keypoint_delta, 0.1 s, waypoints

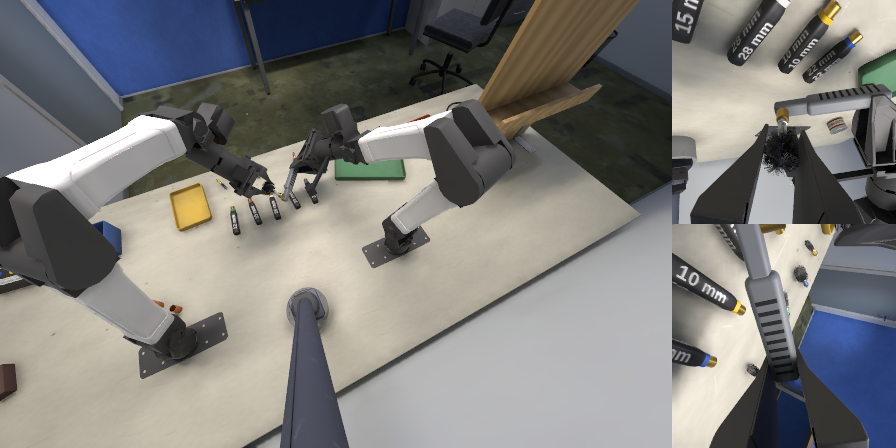R -119 525 462, -78 53 34, -57 -82 -4, 21. L -185 503 377, 66 75 -4, 51 -41 75, 28. Camera 626, 0 88 47, 100 0 0

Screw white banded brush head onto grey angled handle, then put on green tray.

R500500501497496500503504500 L502499501512489512492507485
